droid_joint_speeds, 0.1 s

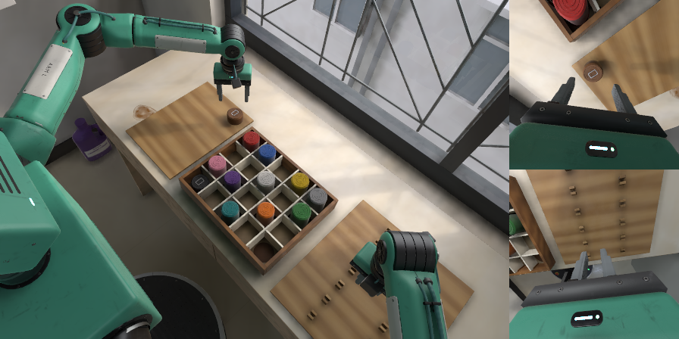R joints 103 71 -95 114 97 -94 43, 503 -382 189, 0 0 -100, 1 -100 0, 25. L joints 102 38 -110 79 102 -80 -96, 691 271 125, -1 0 -100, -71 70 0, 72. Torso joints 566. Base. Camera 191 -337 935, 38 38 -85, 73 -68 2

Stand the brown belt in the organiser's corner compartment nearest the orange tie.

[0.00, 0.00, 0.00, 0.00, 0.00, 0.00, 0.00, 0.78, -0.07, 0.01, 0.01, -0.02, -0.02, 0.07, -0.04, 0.34, 0.000, 0.000, 0.000, 0.00]
